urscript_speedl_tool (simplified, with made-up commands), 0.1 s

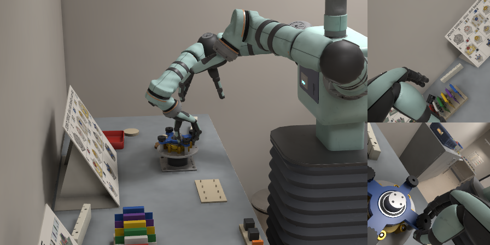R 11 744 1900, 1 100 -1, 93 0 36, 32, tips 13 17 104, 18 62 105, 4 62 105. L 48 455 1462, 0 100 0, 99 0 11, 81, tips 13 10 103, 18 -89 104, 3 -90 105. Base. Camera 859, 0 34 94, 100 0 0

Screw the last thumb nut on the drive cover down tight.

right: speedl(in_tool([-0.003, -0.002, 0.002, -0.01, 0.03, -2.07]), a=5)
right: rq_move(152)
right: set_thumb([0.000, 0.000, 0.000])
right: set_index([0.000, 0.000, 0.000])
right: set_middle([0.000, 0.000, 0.000])
left: speedl(in_tool([0.000, 0.000, 0.000, 0.00, 0.00, 0.00]), a=5)
left: rq_move(0)
left: set_thumb([0.000, 0.000, 0.000])
left: set_index([0.000, 0.000, 0.000])
left: set_middle([0.000, 0.000, 0.000])
set_base([0.000, 0.000, 0.00])
